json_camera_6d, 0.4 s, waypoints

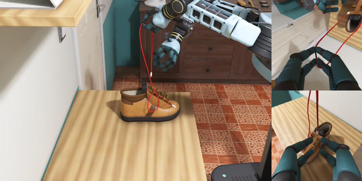R 110 -111 1441, -50 86 -13, -74 -34 58, 18, tips 18 -17 131, 19 17 131, -19 17 131, -19 -17 131. L 46 -262 1279, -53 18 83, -14 95 -29, 0, tips 18 3 132, 19 -8 132, -19 -5 132, -19 5 132. Base. Camera 875, 0 -86 -51
{"right": {"position": [0.110, -0.111, 1.441], "rotation": [-0.454, -0.383, -0.805, -0.739, -0.343, 0.580], "gripper": 0.018, "thumb": [0.018, -0.017, 0.131], "index": [0.019, 0.017, 0.131], "middle": [-0.019, 0.017, 0.131], "ring": [-0.019, -0.017, 0.131]}, "left": {"position": [0.046, -0.262, 1.279], "rotation": [0.835, 0.272, 0.478, -0.139, 0.945, -0.295], "gripper": 0.000, "thumb": [0.018, 0.003, 0.132], "index": [0.019, -0.008, 0.132], "middle": [-0.019, -0.005, 0.132], "ring": [-0.019, 0.005, 0.132]}, "base": [0.000, 0.000, 0.000]}

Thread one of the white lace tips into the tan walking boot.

{"right": {"position": [0.110, -0.111, 1.441], "rotation": [-0.454, -0.383, -0.805, -0.739, -0.343, 0.580], "gripper": 0.017, "thumb": [0.018, -0.017, 0.131], "index": [0.019, 0.017, 0.131], "middle": [-0.019, 0.017, 0.131], "ring": [-0.019, -0.017, 0.131]}, "left": {"position": [0.046, -0.262, 1.279], "rotation": [0.835, 0.272, 0.478, -0.139, 0.945, -0.295], "gripper": 0.000, "thumb": [0.019, -0.015, 0.123], "index": [0.019, 0.019, 0.117], "middle": [-0.019, 0.020, 0.117], "ring": [-0.019, -0.018, 0.118]}, "base": [0.000, 0.000, 0.000]}
